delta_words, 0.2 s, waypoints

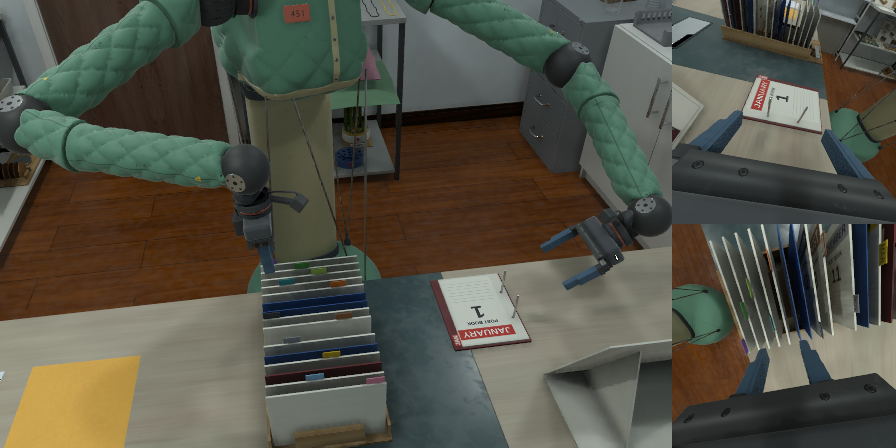R -157 762 870, 9 100 2, 12 1 -99, 43. L 453 884 964, -83 54 -10, -12 0 99, 110. Base. Camera 1012, -2 62 79, 100 3 0

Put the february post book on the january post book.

R left 7 down 11 near 7 tipaway 0 L right 0
